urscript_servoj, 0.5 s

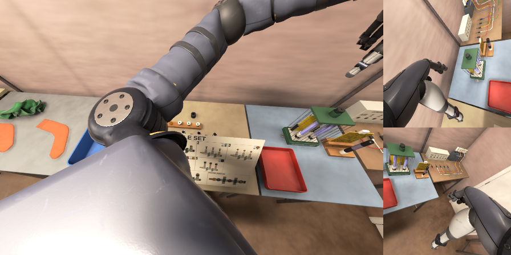R joints -2 119 21 113 104 -62 35, 476 -354 537, 0 0 -100, 100 0 0, 96, tips 15 -12 123, 21 106 124, 4 106 125, -13 107 122, -28 104 102. L joints 101 22 -68 84 64 -98 56, 611 73 548, 0 0 -100, -100 0 0, 96, tips 15 12 123, 23 -106 124, 6 -106 125, -10 -40 74, -21 -38 75. Torso joints 888. Base. Head 57 58. Camera 88 57 734, 29 44 -85, 83 -55 0
servoj([-0.0398, 2.0803, 0.3584, 1.9742, 1.8100, -1.0753, 0.6040]) # right
rq_move(0) # right
set_thumb([0.015, -0.012, 0.123]) # right
set_index([0.021, 0.106, 0.124]) # right
set_middle([0.004, 0.106, 0.125]) # right
set_ring([-0.013, 0.107, 0.122]) # right
set_little([-0.028, 0.104, 0.102]) # right
servoj([1.7546, 0.3873, -1.1873, 1.4738, 1.1244, -1.7095, 0.9722]) # left
rq_move(0) # left
set_thumb([0.015, 0.012, 0.123]) # left
set_index([0.023, -0.106, 0.124]) # left
set_middle([0.006, -0.106, 0.125]) # left
set_ring([-0.010, -0.040, 0.074]) # left
set_little([-0.021, -0.038, 0.075]) # left
set_torso([0.888])
set_base([0.000, 0.000, 0.0000])
set_head([0.9871, 1.0133])

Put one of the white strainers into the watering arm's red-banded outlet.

servoj([-0.0405, 2.0833, 0.3602, 1.9757, 1.8107, -1.0749, 0.6069]) # right
servoj([1.7211, 0.4417, -1.1822, 1.5505, 1.1239, -1.7010, 0.9799]) # left
rq_move(48) # left
set_thumb([0.015, 0.000, 0.124]) # left
set_index([0.024, -0.090, 0.125]) # left
set_middle([0.006, -0.094, 0.125]) # left
set_ring([-0.010, -0.040, 0.067]) # left
set_little([-0.021, -0.039, 0.060]) # left
set_base([0.000, 0.000, -0.0003])
